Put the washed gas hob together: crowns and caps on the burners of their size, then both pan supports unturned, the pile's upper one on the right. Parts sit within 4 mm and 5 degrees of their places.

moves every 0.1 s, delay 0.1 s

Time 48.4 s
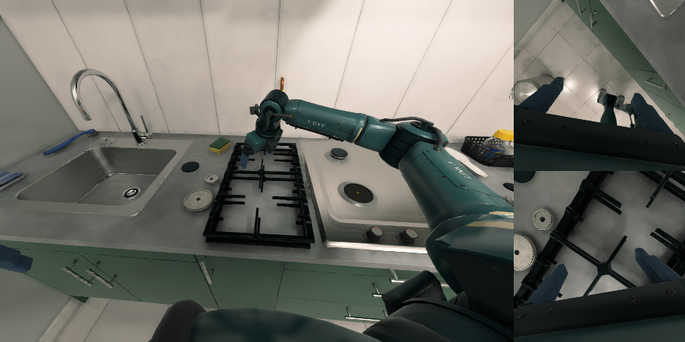C537 R500584378480594529574495567110e580542330 L398571277490598518588500548110e370539203 E479538

R448501474497487498500
R448500474497487499500
R450500475497487499500
R449502475496486499500
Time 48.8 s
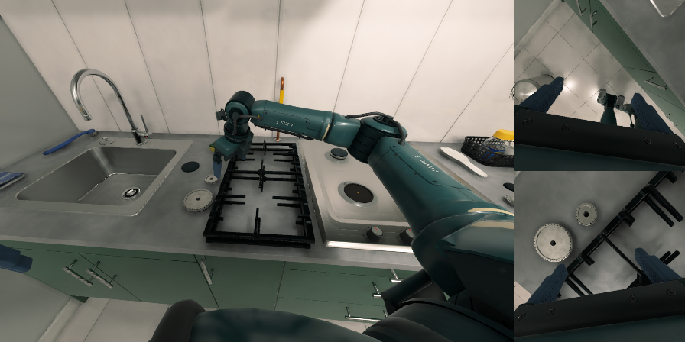C537 R479584368478595521560496580110e564541334 L398571277490598518588500548110e371539203 E479538

R450505475496486498500
R454516477497485498500
R460527479497484497500
R473538486498485497500
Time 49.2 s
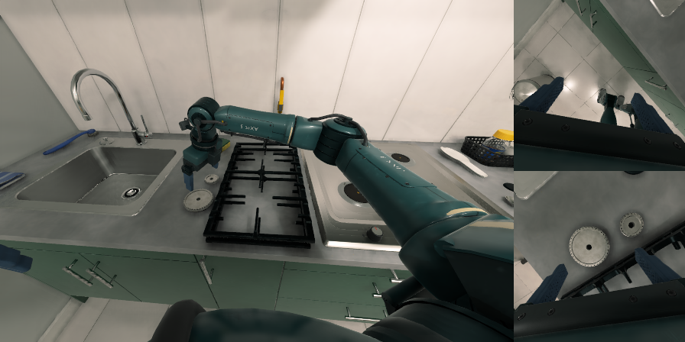C537 R457590357478597510539500592110e541544333 L398571277490598518588500548110e371539203 E479538

R485540492499487498500
R495533497499491498500
R499521500500494499500
R500510500
